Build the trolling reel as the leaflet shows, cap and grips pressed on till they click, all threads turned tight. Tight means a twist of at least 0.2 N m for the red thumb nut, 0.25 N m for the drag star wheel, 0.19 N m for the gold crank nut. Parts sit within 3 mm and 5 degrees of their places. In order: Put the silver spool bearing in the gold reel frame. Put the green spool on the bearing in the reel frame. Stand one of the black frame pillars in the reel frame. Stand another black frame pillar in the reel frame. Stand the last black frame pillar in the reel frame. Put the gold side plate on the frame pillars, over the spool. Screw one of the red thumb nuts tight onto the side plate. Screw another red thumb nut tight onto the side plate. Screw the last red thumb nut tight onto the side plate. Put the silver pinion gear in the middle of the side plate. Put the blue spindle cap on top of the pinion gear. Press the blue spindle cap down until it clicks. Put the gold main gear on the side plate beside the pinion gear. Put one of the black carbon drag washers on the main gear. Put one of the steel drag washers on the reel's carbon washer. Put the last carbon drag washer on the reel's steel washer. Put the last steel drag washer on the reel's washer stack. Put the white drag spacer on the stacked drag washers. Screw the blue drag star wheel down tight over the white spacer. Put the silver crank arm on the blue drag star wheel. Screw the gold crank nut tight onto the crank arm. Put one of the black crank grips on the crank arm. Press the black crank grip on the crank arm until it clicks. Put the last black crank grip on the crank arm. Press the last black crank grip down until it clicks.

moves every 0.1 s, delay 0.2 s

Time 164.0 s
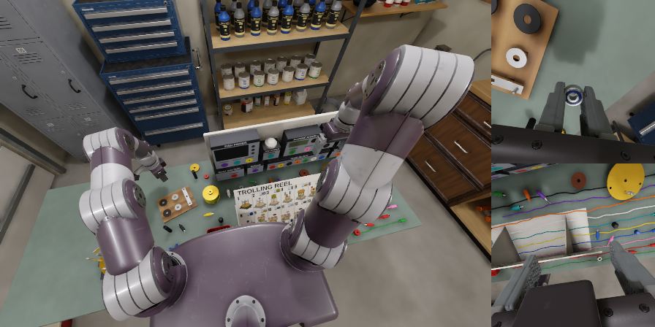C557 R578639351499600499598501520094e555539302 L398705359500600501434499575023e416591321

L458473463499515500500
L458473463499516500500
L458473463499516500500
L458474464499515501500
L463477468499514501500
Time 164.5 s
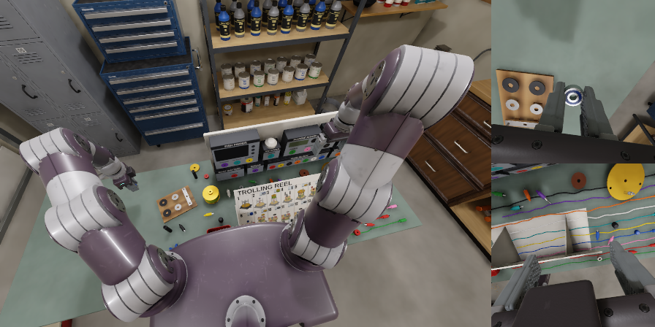C557 R578639351499600499598501520094e555539302 L375691341501600501458499591023e403579307

L471481475499511500500
L481487484499507500500
L492494492
hold
hold
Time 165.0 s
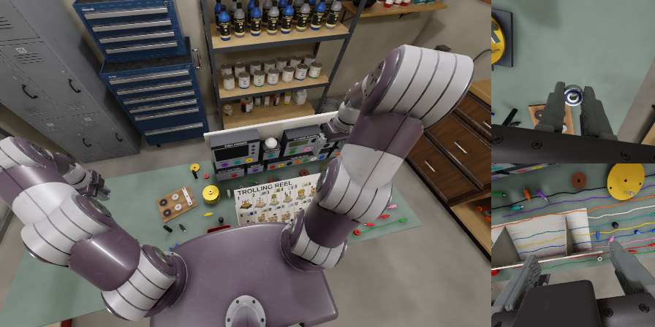C557 R578639352500600499598501520094e556539303 L358681327501600500479500598023e395573296

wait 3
L501499499
hold
L501499499
hold
hold
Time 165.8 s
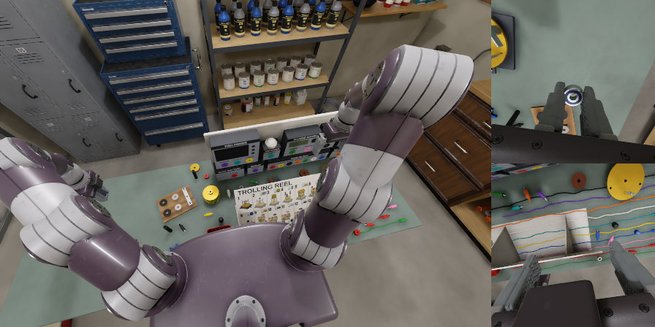C557 R578639352500600499598501520094e555539303 L357681326500600500480500598023e395573296

B496500500
B487500500
B473500500
B460500499
B449501499
B442501500
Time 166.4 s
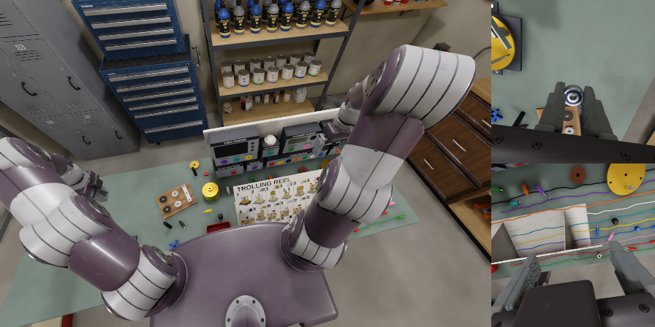C557 R578640350500600499598501520094e556538301 L358681324501600499480501598023e395572294

L501499498 B439501500
B440500499
B445500499
B453500500
B464501500
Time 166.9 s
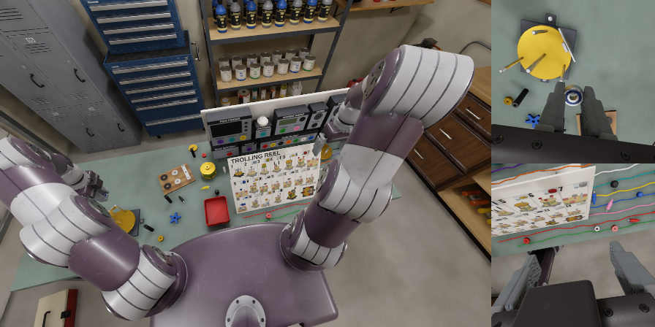C557 R578639352500600499598501520094e555539307 L358681327501600500480500598023e394573300

B478501500
B492500500
hold
hold
hold
